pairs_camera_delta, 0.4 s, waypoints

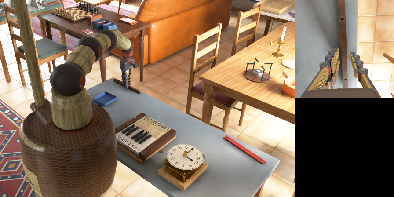R -138 -104 2103, -2 84 55, 67 -40 63, 28. Base. Camera 1095, 2 -84 -54

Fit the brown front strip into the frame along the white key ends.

position x=+0 y=+0 z=+0 grip=-28 | base forward=+0 left=+0 turn_left=+0.0
